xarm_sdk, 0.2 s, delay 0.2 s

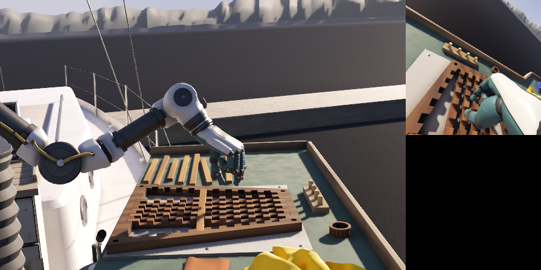R 584 -441 76, 1 1 -100, 69 -72 0, 9, tips 15 29 124, 15 65 125, 6 43 73, -10 40 66, -21 39 58. Base. Camera -34 -1452 448, 47 86 -21, 87 -49 -5
arm.set_servo_cartesian([584.0, -440.7, 75.7, 179.9, -0.9, 43.8])
arm.set_gripper_position(84)
arm.move_thumb(15.2, 29.3, 124.5)
arm.move_index(15.0, 64.6, 125.4)
arm.move_middle(6.4, 43.0, 73.1)
arm.move_ring(-9.8, 40.3, 65.5)
arm.move_little(-21.4, 39.4, 58.0)
base.move(0.0, 0.0, 0.0)

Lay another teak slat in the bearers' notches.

arm.set_servo_cartesian([620.0, -429.8, 74.9, 179.3, -0.2, 37.8])
arm.set_gripper_position(85)
arm.move_thumb(15.1, 29.5, 124.4)
arm.move_index(14.8, 64.1, 125.3)
arm.move_middle(6.5, 43.9, 74.5)
arm.move_ring(-9.9, 40.3, 65.0)
arm.move_little(-21.3, 39.5, 58.5)
base.move(0.2, 0.0, 0.0)
